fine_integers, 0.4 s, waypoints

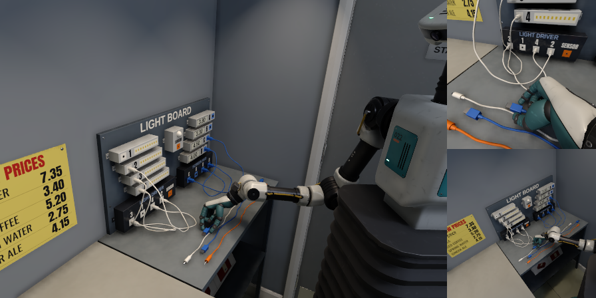R 520 -267 15, 27 53 -81, 89 -46 -1, 9, tips 15 30 124, 15 65 126, 7 43 74, -10 40 66, -22 39 60. Base. Camera 556 630 701, -8 -92 -38, -100 6 6
51986,-26673,1456,-23201,-13976,-7474,895,1522,3010,12444,1500,6468,12553,654,4342,7421,-986,4030,6607,-2173,3940,5960,0,0,0

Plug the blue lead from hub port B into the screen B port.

51910,-26671,1083,-23193,-13945,-7386,0,1466,3664,12454,1551,5762,12559,567,4341,7395,-988,4033,6607,-2156,3941,5971,-1,-5,0
